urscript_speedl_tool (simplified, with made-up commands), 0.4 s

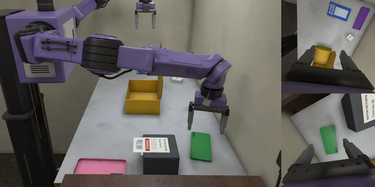R 223 438 658, 0 100 0, -97 -1 22, 94. L 27 213 1299, 0 100 0, 100 0 6, 80. Base. Camera 548, 0 43 90, 100 -1 0

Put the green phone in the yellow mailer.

right: speedl(in_tool([-0.080, 0.001, 0.161, 0.00, 0.00, 0.00]), a=5)
right: rq_move(0)
left: speedl(in_tool([0.000, 0.000, 0.000, 0.00, 0.00, 0.00]), a=5)
left: rq_move(39)
set_base([0.000, 0.000, 0.000])
